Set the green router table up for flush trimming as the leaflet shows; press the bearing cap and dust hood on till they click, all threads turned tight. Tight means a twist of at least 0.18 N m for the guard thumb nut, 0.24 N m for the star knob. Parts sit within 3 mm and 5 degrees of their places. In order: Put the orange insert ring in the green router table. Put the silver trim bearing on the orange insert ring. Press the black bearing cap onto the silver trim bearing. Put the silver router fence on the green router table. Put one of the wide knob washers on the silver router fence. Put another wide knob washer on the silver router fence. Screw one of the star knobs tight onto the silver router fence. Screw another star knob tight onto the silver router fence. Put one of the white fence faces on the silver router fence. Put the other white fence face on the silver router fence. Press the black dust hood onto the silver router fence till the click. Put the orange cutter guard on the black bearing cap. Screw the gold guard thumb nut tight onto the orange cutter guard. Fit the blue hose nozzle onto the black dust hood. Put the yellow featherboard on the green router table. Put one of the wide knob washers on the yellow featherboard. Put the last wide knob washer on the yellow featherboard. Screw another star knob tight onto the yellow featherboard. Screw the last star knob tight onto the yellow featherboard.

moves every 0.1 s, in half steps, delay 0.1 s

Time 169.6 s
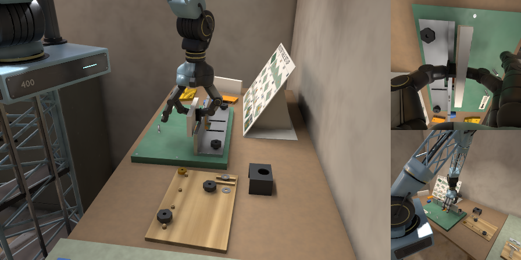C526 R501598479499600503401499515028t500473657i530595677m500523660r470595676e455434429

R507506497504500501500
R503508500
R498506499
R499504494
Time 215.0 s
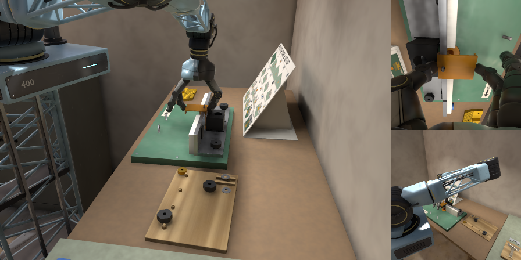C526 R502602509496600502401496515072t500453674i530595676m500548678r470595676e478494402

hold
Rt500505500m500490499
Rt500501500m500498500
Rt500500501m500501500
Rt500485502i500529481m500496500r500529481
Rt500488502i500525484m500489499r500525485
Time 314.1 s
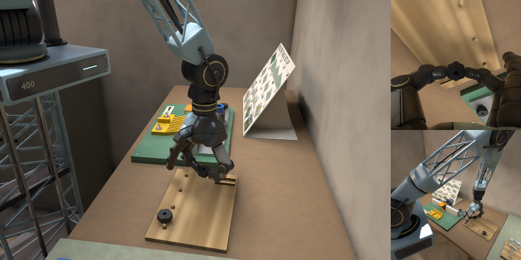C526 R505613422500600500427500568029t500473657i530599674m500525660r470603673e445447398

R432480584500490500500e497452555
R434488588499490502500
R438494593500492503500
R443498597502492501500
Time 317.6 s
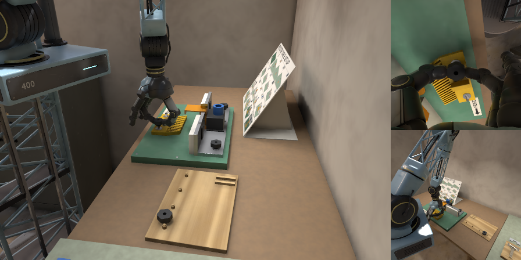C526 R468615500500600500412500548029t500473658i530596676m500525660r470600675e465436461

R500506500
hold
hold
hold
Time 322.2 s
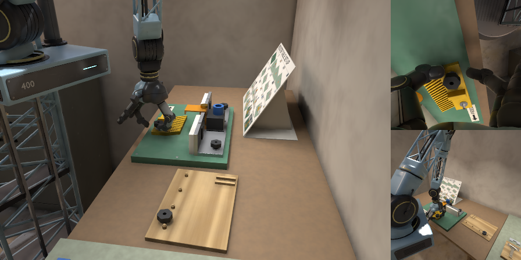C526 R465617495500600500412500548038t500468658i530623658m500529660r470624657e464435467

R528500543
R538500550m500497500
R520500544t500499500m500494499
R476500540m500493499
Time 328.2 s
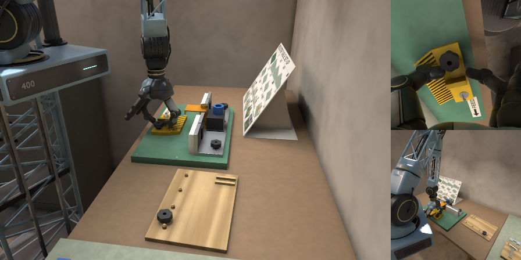C526 R467617506501600499412501548037t500468658i530623659m500528660r470624657e463435483

R461500448t500503499
R489500457t500505499m500501500
R534500463t500506499
R549502493t500503499e488492551
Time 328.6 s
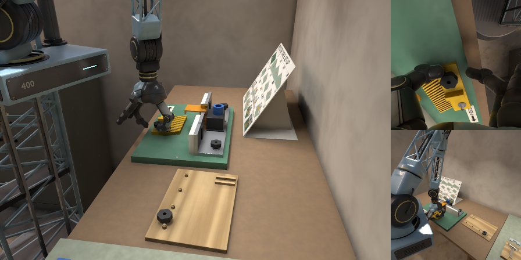C526 R463617496501600500412501548039t500467658i530623659m500529660r470624657e464435473

R535500530t500501500e496500539
R529500548t500499500
R539500548t500499500
R508502543m500492498e511510491
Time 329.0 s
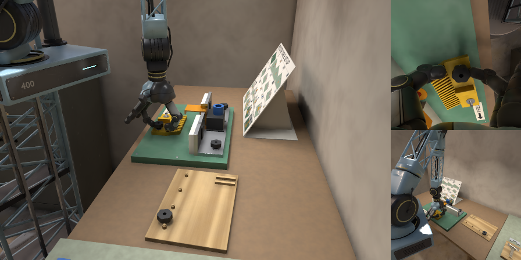C526 R471617499500600500412501548043t500469658i530623659m500536661r470624657e463434480

R463500538m500492498e500502520
R451500507m500497499e492494529
R467498474m500500501e492492504
R472500450m500501501e499496470
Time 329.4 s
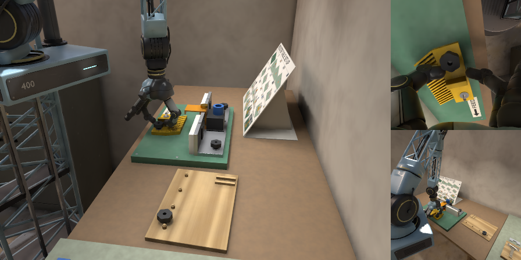C526 R468618506501600499412501548037t500468658i530623659m500528660r470624657e463435482

R461500448
R488500455t500506499m500501500
R534500463
R549500493t500503499e487492555
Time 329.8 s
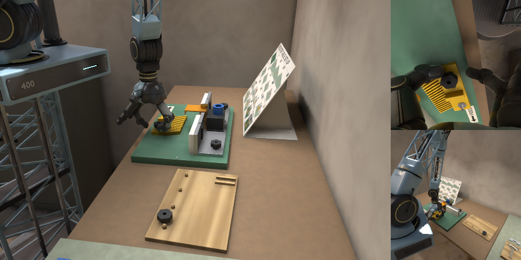C526 R464618496501600499412501548039t500467658i530623659m500529660r470624657e464435474

R535500530t500501500e496500544
R529500548t500499500e507508507
R539500548t500499500m500495498e516514482
R521502540m500490497e511510495
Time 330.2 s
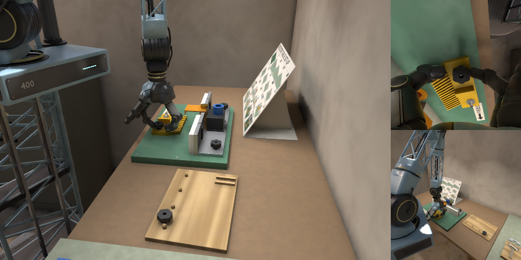C526 R471618499500600500412501548045t500469658i530623659m500537662r470624657e463434481

R490500525m500490497e497500525
R470500498500488500500m500497499e486492539
R469498471500472500500m500500501e488490513
R479500468502450501500m500502501e497496483
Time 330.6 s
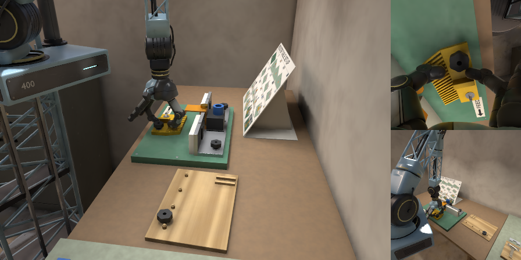C526 R471618504501600499411501545035t500469658i530623659m500527659r470624657e463435484

R492500484502430501500e501498486
R498500499500418500500e498500506
R500500503498414499500
R500500500500438500500
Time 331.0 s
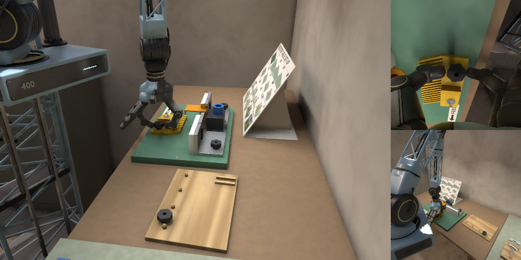C526 R468618500500600500400500500037t500469658i530623659m500529660r470624657e462434483

R500500500500474500500
hold
hold
Rt500501500m500499500
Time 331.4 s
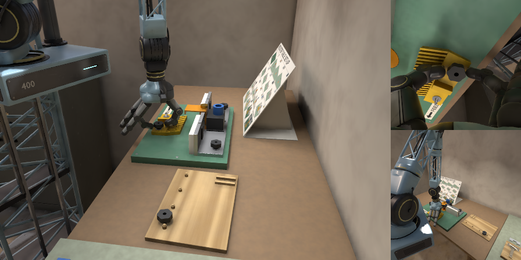C526 R468618500500600500404500472037t500469658i530623659m500529660r470624657e461434485

Rt500505500m500496500
Rm500495500
Rt500505500m500499500
Rt500499500m500498499
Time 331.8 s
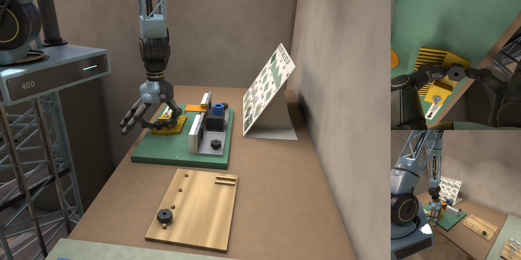C526 R468618500500600500404500472033t500472658i530623659m500528661r470624657e461434485

Rt500505497i500499501m500487494r500496503
Rt500511494i500495504m500477489r500493506
Rt500515492i500492507m500473485r500492506
Ri500491507m500475486r500492506
Rt500516493i500492506m500474486r500492506
Ri500492506r500492505
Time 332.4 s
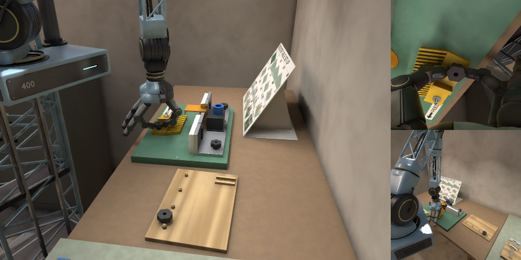C526 R468618500500600500404500473029t500473657i530616664m500525659r470616664e461434485

R500498500500510500500i500492505r500492505
R498498499502524501500r500492505
R498498499502534501500i500498501r500492505e502500487
R498498499500536500500i500496502r500492505
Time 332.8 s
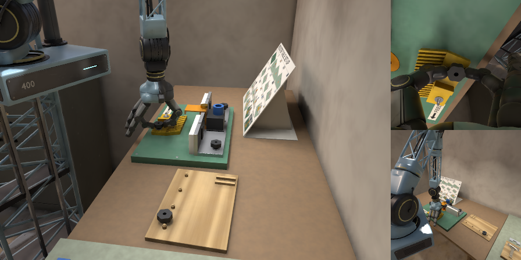C526 R468618500500600500402500481028t500474657i530606671m500525659r470607670e462434485

R498498499500536500500i500495503r500491504e503500485
R499498502500538500500
R500498500500538500500i500496502m500475487r500495502
R500498500500538500500
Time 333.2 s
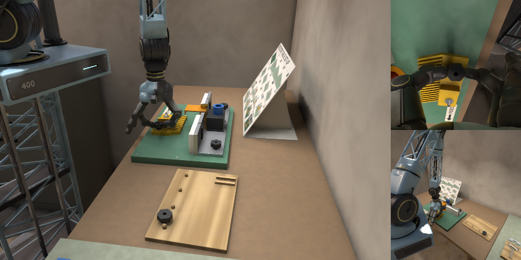C526 R468618500500600500400500507027t500474657i530602673m500524659r470596675e462434482

R500498500500538500500e502502484
R498498499500538500500i500498501
R498498499500530500500
R498498499500520500500
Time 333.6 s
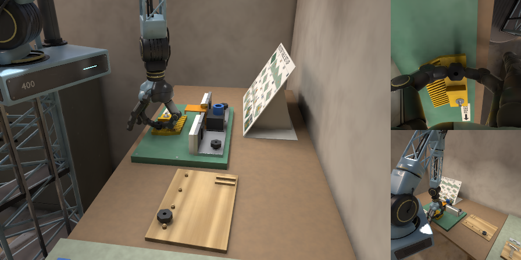C526 R468618500500600500406500534027t500474657i530599675m500524659r470595676e463434480

R500498500500516500500
R500498500500514500500
R500500500500496500500
hold
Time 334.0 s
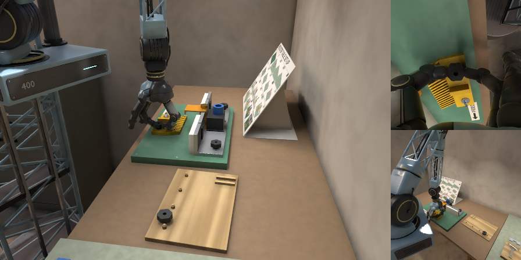C526 R468618500500600500411500545027t500474657i530598675m500524659r470595676e463434480

hold
hold
hold
R500498500500508500500
R500498500500514500500
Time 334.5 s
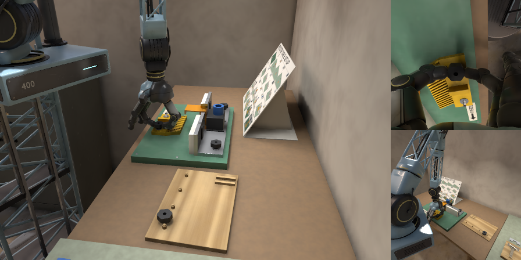C526 R468618500500600500409500541027t500474657i530598675m500524659r470595676e463434480

R500500500500512500500
hold
hold
Rt500511494i500499500m500481491
